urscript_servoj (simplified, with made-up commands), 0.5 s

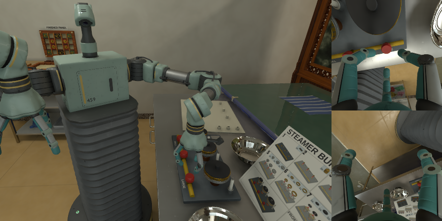R joints 108 56 -75 122 -119 140 108, 367 -265 316, 0 0 -100, 0 100 0, 142, tips 0 -82 147, 71 41 147, -71 41 147. L joints 86 38 -86 98 -129 112 11, 516 188 126, 0 0 -100, 98 -22 0, 58, tips 0 37 147, 32 -19 147, -32 -19 146. Torso joints 351. Base. Camera 928 -228 641, -73 51 -45, 57 82 2
right: servoj([1.8799, 0.9738, -1.3064, 2.1303, -2.0700, 2.4434, 1.8848])
right: rq_move(0)
right: set_thumb([0.000, -0.082, 0.147])
right: set_index([0.071, 0.041, 0.147])
right: set_middle([-0.071, 0.041, 0.147])
left: servoj([1.5079, 0.6548, -1.5077, 1.7123, -2.2593, 1.9504, 0.1976])
left: rq_move(151)
left: set_thumb([0.000, 0.037, 0.147])
left: set_index([0.032, -0.019, 0.147])
left: set_middle([-0.032, -0.019, 0.146])
set_torso([0.351])
set_base([0.000, 0.000, 0.0000])

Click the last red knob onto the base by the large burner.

left: servoj([1.7436, 0.6503, -1.6620, 1.6996, -2.0468, 1.8983, -0.9185])
left: set_index([0.032, -0.019, 0.146])
set_base([0.000, 0.000, -0.0001])
